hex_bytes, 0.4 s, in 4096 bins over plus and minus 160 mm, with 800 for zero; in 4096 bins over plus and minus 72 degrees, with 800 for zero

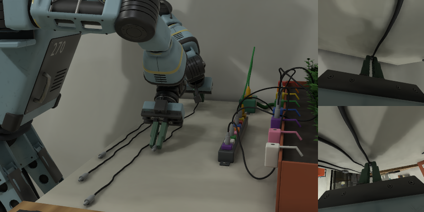R -7 362 1146, -20 67 -72, 96 0 -27, 8. L 160 358 1716, 20 67 71, -96 0 27, 8. Base. Camera 386, 0 22 98, 100 0 0

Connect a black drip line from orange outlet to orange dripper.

615899548800800800FFF59179D43D7ED8237F0FFF800800800
